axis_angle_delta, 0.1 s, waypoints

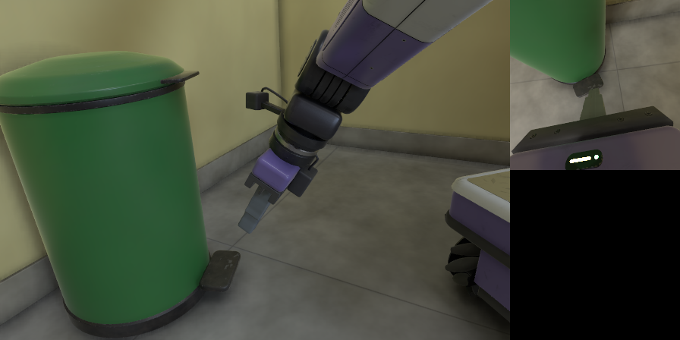R 656 -332 128, 38 -32 -87, -63 -78 1, 0. Camera 739 131 416, -19 -90 -39, -97 23 -7

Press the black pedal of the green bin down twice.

position: 2.4 -0.4 -2.8; rotation: -0.29 -0.55 -0.78 2.7
